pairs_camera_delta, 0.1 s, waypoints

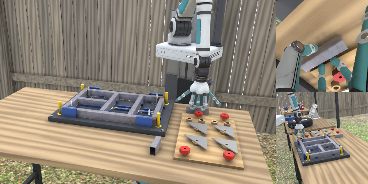R 318 81 1452, -2 93 36, -22 35 -91, 42, tips 0 -28 146, 113 -36 129, 17 23 146, -18 24 146, -113 -36 129. Base. Camera 597, 2 -94 -35

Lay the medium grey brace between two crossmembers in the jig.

position x=+0 y=+3 z=+2 rotation rx=+0.1 ry=+0.4 rz=+0.0 grip=-10 thumb thumb_x=+0 thumb_y=+6 thumb_z=+0 index index_x=+0 index_y=+0 index_z=+0 middle middle_x=-4 middle_y=-4 middle_z=+0 ring ring_x=+4 ring_y=-4 ring_z=+0 little little_x=+1 little_y=+0 little_z=+0 | base forward=+0 left=+0 turn_left=+0.0
